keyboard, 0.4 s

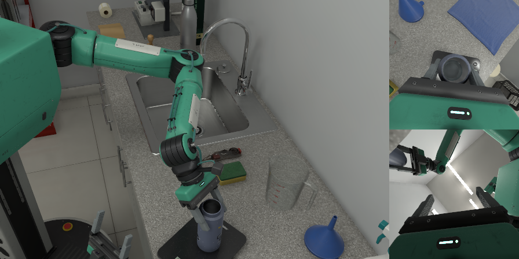R -188 924 630, 27 -91 31, -74 1 67, 108. L 81 850 617, 46 81 -35, -63 2 -78, 66. Camera 1911, 2 66 75, 100 -4 0

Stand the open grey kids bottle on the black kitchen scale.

L> f1 z34
